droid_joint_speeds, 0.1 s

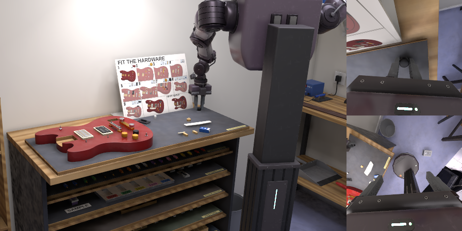R joints 157 53 -120 141 -78 44 -157, 305 -193 438, 0 1 -100, -51 -86 -1, 110. L joints 70 -6 -120 20 -60 17 -46, 599 97 31, 0 0 -100, 14 -99 0, 23. Torso joints 915. Base. Camera -1466 696 714, 92 -21 -32, -20 -98 5

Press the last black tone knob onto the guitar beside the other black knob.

[0.00, 0.00, 0.00, 0.00, 0.00, 0.00, 0.00, 0.00, 0.00, 0.00, 0.00, 0.00, 0.00, 0.00, 0.00, 1.00, 0.000, 0.000, 0.000, 0.00]
